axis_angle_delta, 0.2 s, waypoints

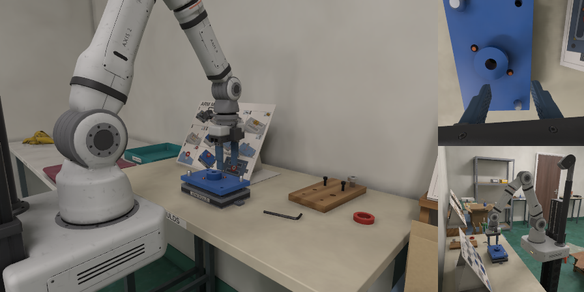R 460 -11 102, 0 0 -100, 100 -1 0, 54. Camera -190 -587 344, 71 67 -21, 68 -73 -2

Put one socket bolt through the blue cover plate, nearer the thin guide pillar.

position: 3.7 -4.8 0.1; rotation: -0.07 -0.03 -1.00 0.8; gripper: 5.0
